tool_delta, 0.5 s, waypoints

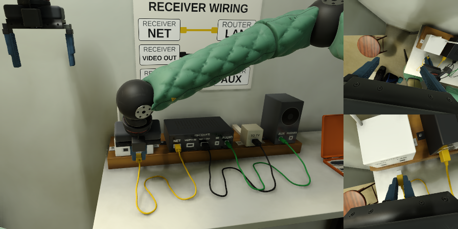R -89 341 573, -7 91 41, 99 0 16, 15. L -302 84 569, 0 100 0, 97 0 23, 110. Camera 1213, 0 36 93, 100 -1 0

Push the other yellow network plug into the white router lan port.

R507508502500500500485 L499499500500500500500
